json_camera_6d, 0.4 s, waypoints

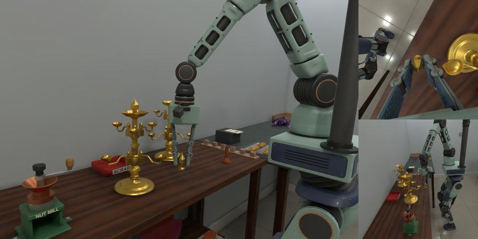R 9 129 849, -4 98 17, -100 -4 -4, 26. Base. Camera 413, 3 -98 -18
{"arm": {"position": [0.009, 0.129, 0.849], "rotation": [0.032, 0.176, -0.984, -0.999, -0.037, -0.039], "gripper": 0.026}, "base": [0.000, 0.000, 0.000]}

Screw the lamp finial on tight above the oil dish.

{"arm": {"position": [0.012, 0.022, 0.957], "rotation": [0.031, 0.177, -0.984, -0.999, -0.029, -0.037], "gripper": 0.000}, "base": [0.000, 0.000, 0.000]}
